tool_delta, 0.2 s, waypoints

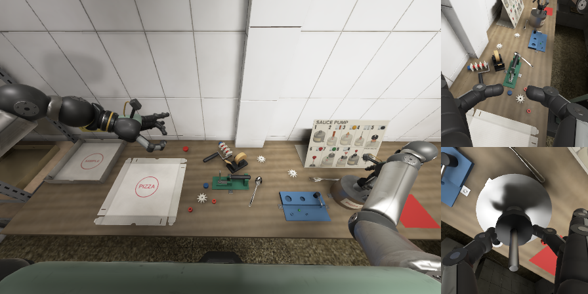R 687 632 321, 0 100 0, 73 0 68, 47, tips 0 -33 144, 23 87 141, 0 31 146, -23 81 144. L -186 363 352, 79 59 17, 21 0 -98, 29, tips 0 25 129, 23 -101 130, 0 -22 131, -23 -103 129. Base. Camera 1652, 0 76 65, 100 0 0

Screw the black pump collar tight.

R503499498500500553486t500526491i500503498m500460483r500499500 L499499500500500500501t500501500i500499499m500500500r500502501 B500500500
